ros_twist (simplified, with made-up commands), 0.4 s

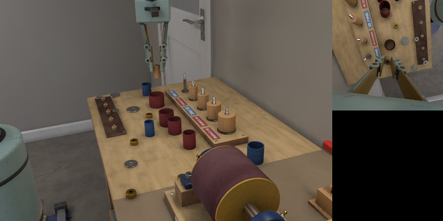R 259 -620 943, 0 2 -100, 34 94 2, 24. Base. Camera -930 -314 1300, 88 -24 -41, -29 -95 -6

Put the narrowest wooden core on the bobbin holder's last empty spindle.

twist: {linear: {x: -0.025, y: -0.186, z: 0.039}, angular: {x: 0.00, y: 0.00, z: 0.00}}
gripper: {position: 0.019}
cmd_vel: {linear: {x: 0.000, y: 0.000}, angular: {z: 0.000}}
